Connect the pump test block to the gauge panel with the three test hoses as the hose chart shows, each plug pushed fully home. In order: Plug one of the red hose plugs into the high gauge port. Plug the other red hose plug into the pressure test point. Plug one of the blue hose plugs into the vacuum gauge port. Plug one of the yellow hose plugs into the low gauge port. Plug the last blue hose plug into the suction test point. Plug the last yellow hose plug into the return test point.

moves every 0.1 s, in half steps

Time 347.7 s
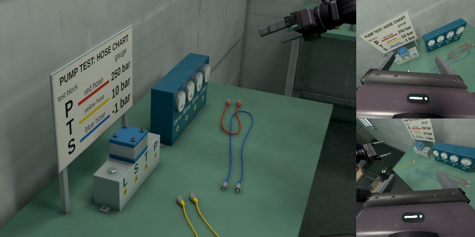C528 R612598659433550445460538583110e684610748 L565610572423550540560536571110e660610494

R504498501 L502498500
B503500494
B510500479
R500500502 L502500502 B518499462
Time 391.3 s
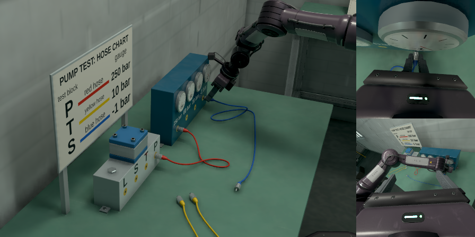C528 R610598676425550456473538589110e695610753 L538714694454587518537501593015e577612620

Re500502500 L477498507e499524496
L473498506
L473498506
L473498506
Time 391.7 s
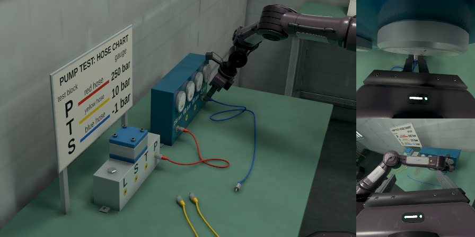C528 R611598676425550456473538589110e695610753 L537714695455588518538500593015e577615619

hold
L481498504
L492498499
L503498496
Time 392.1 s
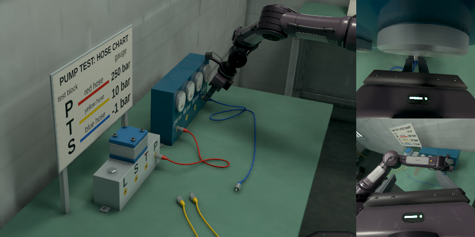C528 R610598676425550456474538589110e695610753 L537714695455587518538500593015e577614619

L505496495
hold
hold
hold
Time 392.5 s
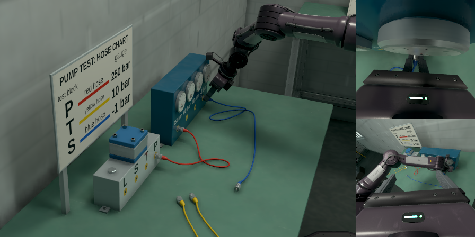C528 R610598676425550456474538589110e695610753 L537714695454587519537500593015e576614618

hold
L503496496
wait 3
L503496496500500500520
hold
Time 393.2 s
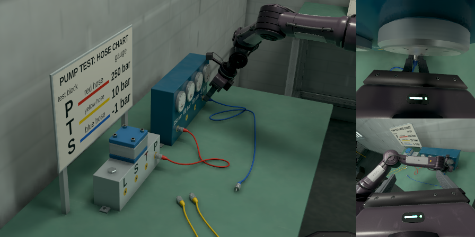C528 R610598676425550456474538589110e695610753 L537714695454587519538500593015e576614618

hold
hold
hold
hold
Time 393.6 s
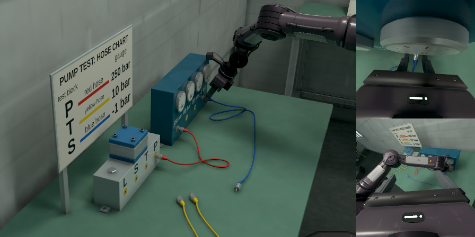C528 R610598676425550456473538589110e695610753 L537714695454587519537500593035e576614618

hold
hold
hold
L515482492
L528466484
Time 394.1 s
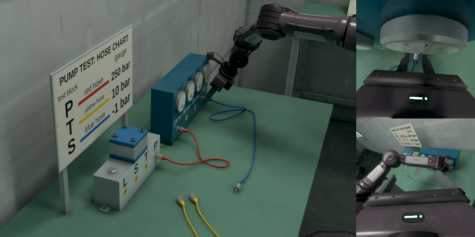C528 R610598676425550456474538589110e695610753 L538713694454587519537500593035e576613617

L536450469
L537444448500504500500
L519460422500510500500
L499484401498514500500
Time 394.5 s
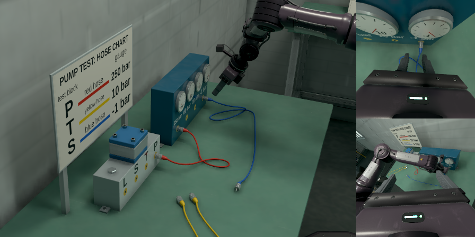C528 R610598676425550456473538588110e695610753 L545703684454586521541500591035e571603605

L488500393498516500500e477474402
L486506395500518498500e481492386
L486506395500516498500e486514375
L484506393500516500500e500522365
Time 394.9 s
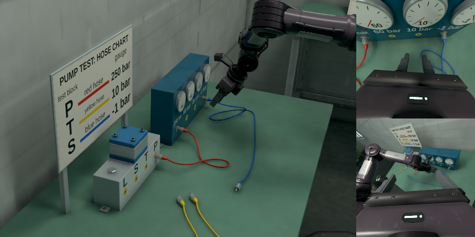C528 R610598676425550456473538588110e695610753 L541703661458587526552500585035e566601580

L484506395500518500500e512530366
L484506395500516500500e525526372
L484506397500516500500e541524376
L484506397500516500500e547522387
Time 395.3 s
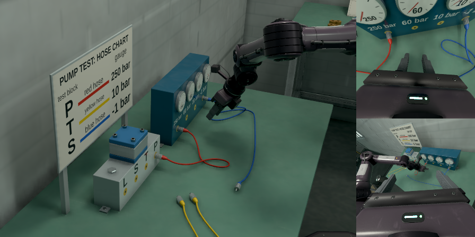C528 R610598676425550456473538589110e695610753 L538705638461587531562500578035e572607550

L484506395500516500500e556522395
L486506395500518500500e565522404
L486504395500518500500
L485504397500516500500
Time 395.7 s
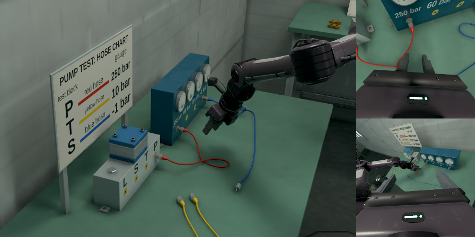C528 R610598676425550456473538589110e695610753 L534706615466587536572500569035e586611528

L484506397500516500500
L484506397500518500500
L485504397500518500500
L485504399500516500500
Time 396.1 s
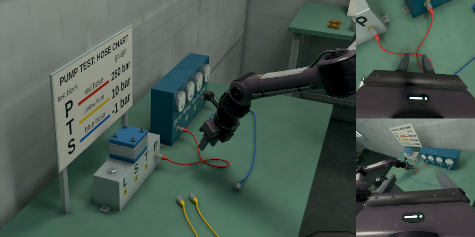C528 R610598676425550456474538589110e695610753 L530708592471587540581500559035e599613517

L485506397500516500500
L485506397500516500500
L485504397498516500500
L487504399498516500500
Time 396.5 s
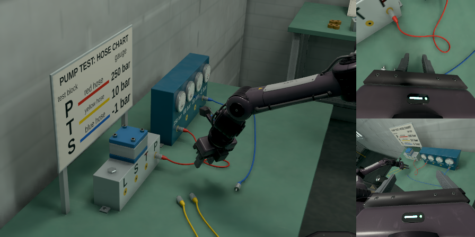C528 R610598675425550456474538589110e695610753 L526709569476587544587500549035e605613513

L487504399500516500500
L485504401500516500500
L488504410500514500500
L490502424500512502500
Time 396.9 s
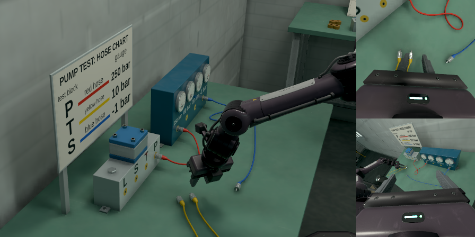C528 R610598675425550456474538589110e695610753 L523710549481587546592499539035e604613514

L493502445498510500500
L497500465498506500500
L500498484
hold
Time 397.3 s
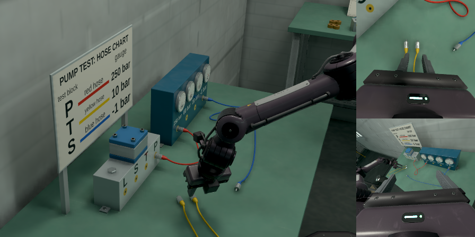C528 R610598676425550456474538589110e695610753 L521711538484587547594500533035e601613516

L502498500
hold
hold
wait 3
L503496504
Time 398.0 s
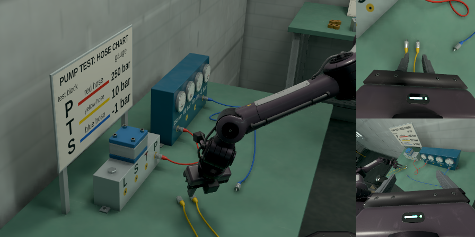C528 R610598675425550456474538589110e695610753 L521711538484587547594500533035e601613516

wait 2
L504498501
hold
L504500503500500500492
L500510514500498500500
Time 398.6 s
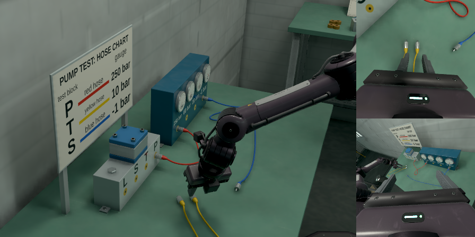C528 R610598675425550456474538589110e695610753 L522711538484587547594500534035e601613516

L498524530500496500500
L495538540500494500500
L495546540500494502500
L496540528502496502500
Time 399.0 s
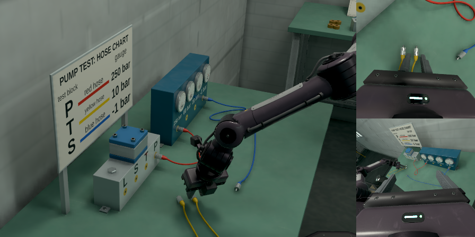C528 R610598676425550456474538589110e695610753 L520719546482587546593500537027e597614518

L500528516
L501512506
hold
hold
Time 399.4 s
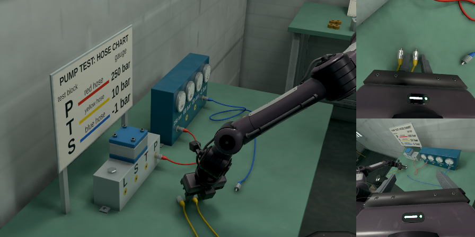C528 R610598675425550456474538589110e695610753 L520724548481586547593500538027e596615520

L502498502500500500474
L502498502
hold
hold
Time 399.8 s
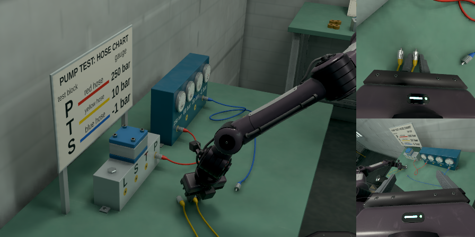C528 R610598676425550456474538589110e695610753 L520724548481586547593500538015e595615520

hold
hold
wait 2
L502476500
L504454503
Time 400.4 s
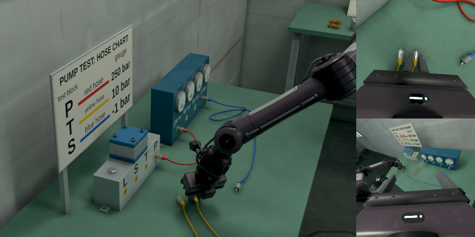C528 R610598676425550456474538589110e695610753 L520722548481586547593500538015e596615519

L508434519498496500500
L511426542500492500500
L517446571500486500500
L522474592500482500500
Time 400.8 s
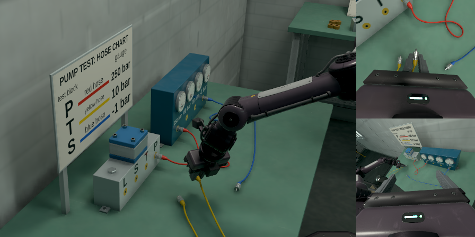C528 R610598675425550456473538589110e695610753 L522709557478587545590500544015e604612514

L525490602500480500500
L524498604500480500500
L524498604500480500500
L524498604502480500500
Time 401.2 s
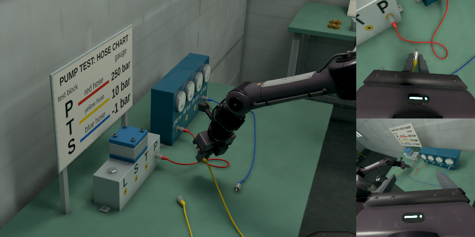C528 R610598676425550456474538589110e695610753 L526708580472587541582500557015e602612515

L526498604500480500500
L527498602500480502500
L527498602500480502500e444502541
L525498602500480500500e436500554
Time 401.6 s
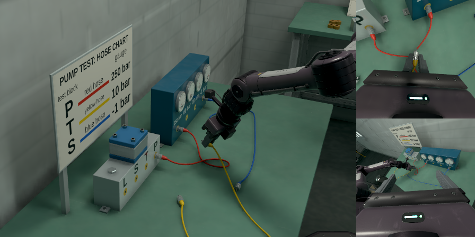C528 R610598676425550456474538589110e695610753 L532708602465587536572500569015e593613521

L523496602500480500500e433502564
L527500602500482500500e434508574
L527496602500480500500e434508586
L527498602500480500500e436508598
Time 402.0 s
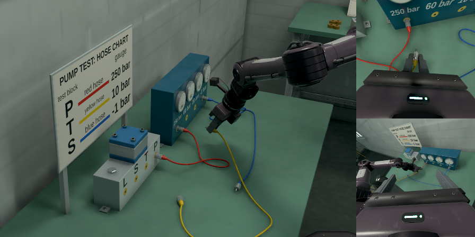C528 R610598676425550456474538589110e695610753 L537708625461587530561500579015e579614537

L527498600500480500500e443508609
L525498600500480500500
L525498602500480500500
L525498602500480500500
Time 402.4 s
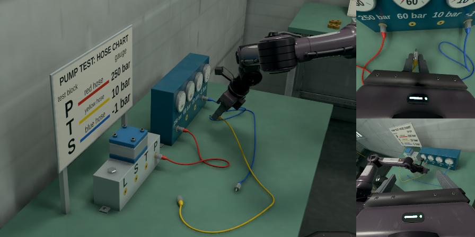C528 R610598676425550456474538589110e695610753 L542708648457587524548500587015e568617562

L521502598500480500500
L514508589500482500500
L500522563500488500500
L484528532
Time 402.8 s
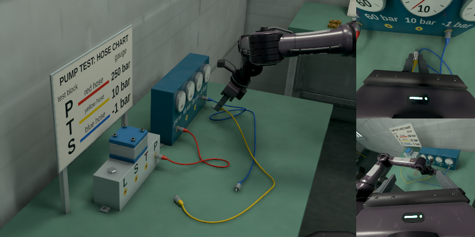C528 R610598676425550456474538589110e695610753 L544711667454587518537501593015e567622585

L478520513
L481508506
L483502504
L485500504
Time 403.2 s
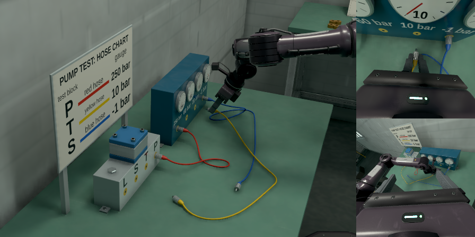C528 R610598676425550456474538589110e695610753 L540714669454587518537500593015e567624588

L492498503
L498498500
hold
hold
hold
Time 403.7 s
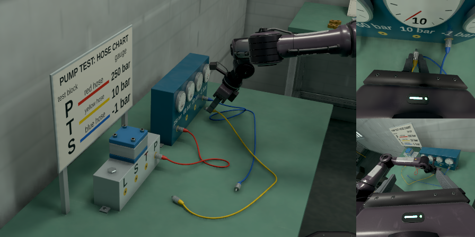C528 R610598676425550456474538589110e695610753 L538714670454587518537500593015e567624588

hold
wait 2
L501500494
hold
hold
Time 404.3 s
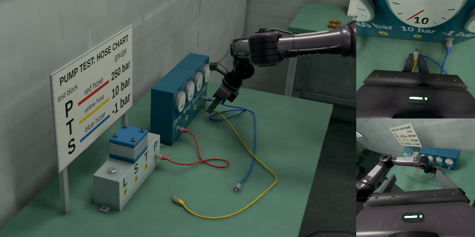C528 R610598676425550456474538589110e695610753 L538714670454587518537500593015e567624588

hold
L488498502500498500500
L475498507502498502500
L473498508
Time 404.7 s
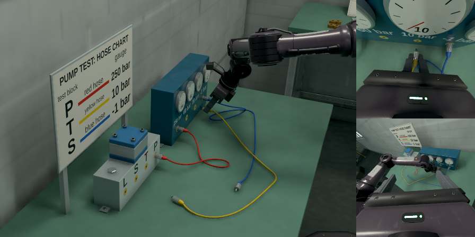C528 R610598676425550456474538589110e695610753 L535714671453587518536500593015e567624589

L475498509
L481498506
L487498504
L490496503
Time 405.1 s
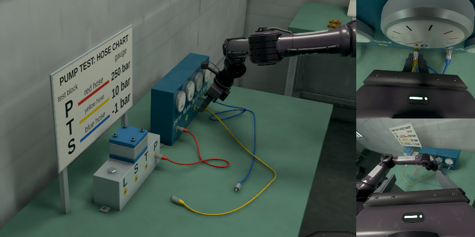C528 R610598676425550456474538589110e695610753 L531714673453586518536500593015e568624590

L492496503
L486498502
L481498504
L477498505
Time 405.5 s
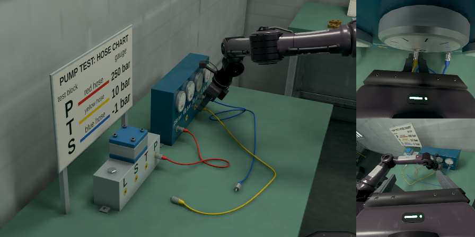C528 R611598676425550456473538589110e695610753 L530714673454587518537500593015e568624592

L473498506e502494516
L473498506
L475498505
L479498503
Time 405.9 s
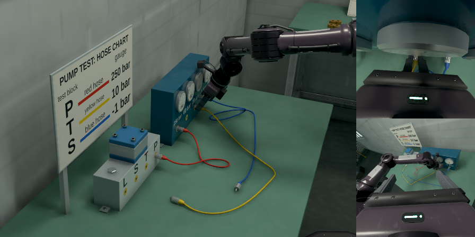C528 R611598676425550456473538589110e695610753 L528714674455588517537500593015e568623593

L481498504
L492498499
L503498494
L505498495
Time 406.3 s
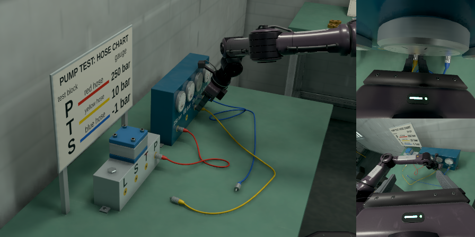C528 R609599676425550456474538588110e695610753 L528714674453587518536500593015e568623592

hold
hold
hold
L503498494500500500520
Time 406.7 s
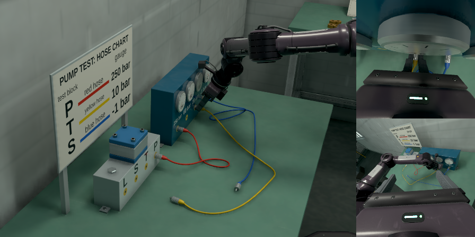C528 R610598676425550456474538589110e695610753 L528714674453586518536500593015e568623592

hold
hold
hold
hold
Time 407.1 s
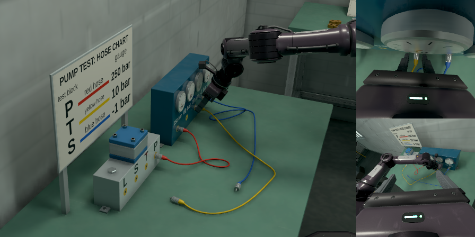C528 R610598676425550456473538589110e695610753 L529714673453586518536500593035e568623591

hold
hold
hold
hold
hold
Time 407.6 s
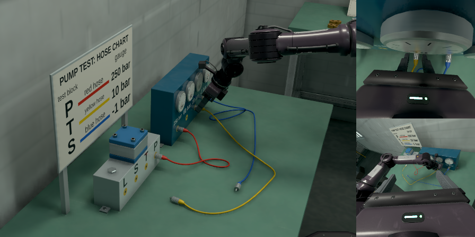C528 R610598676425550456474538589110e695610753 L529714673453586518536500593035e568623592

L513482494
L526466487500498500500
L538452471500492500500
L545448452500484498500
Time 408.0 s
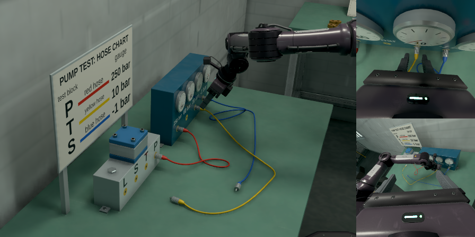C528 R610598676425550456473538589110e695610753 L534708670453587517534500594035e567620588

L538462424498470498500
L527486401499454496500e498492471
L519502391499444496500e497484479
L513508387499442496500e496466483
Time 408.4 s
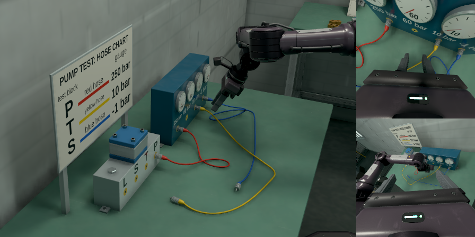C528 R610598676425550456473538589110e695610753 L540703651452588502504500600035e566617581

L515510385499442496500e498458486
L515510387501440496500e498458484
L517510387501440496500e502458482
L517510387501440494500e503460476
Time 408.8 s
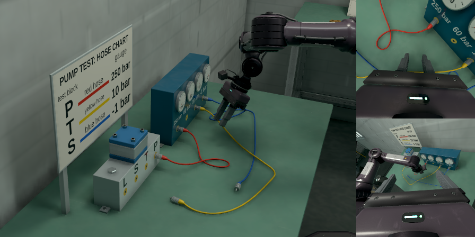C528 R610598676425550456473538589110e695610753 L543706627458589483461499592035e566608576

L517510387501442494500e505472466
L517508389501442496500e506482456
L521510390503442496500e509496445
L521510392503442496500e513504435
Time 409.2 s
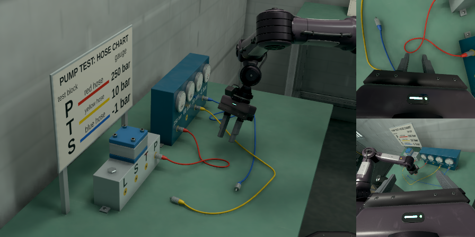C528 R610598676425550456473538589110e695610753 L547708603472591469425500566035e567603565

L521510392503442496500
L518508395502444498500
L518510408502450498500
L516506425502458498500
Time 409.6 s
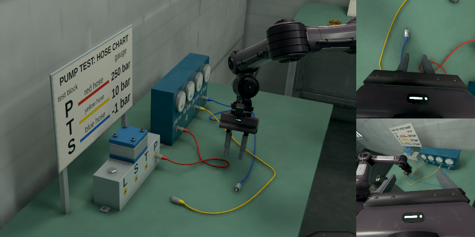C528 R610598676425550456474538589110e696610753 L551710580489592462404500529035e573605548

L511504445502470500500
L509502463500480500500
L504500482500490500500
L503498496
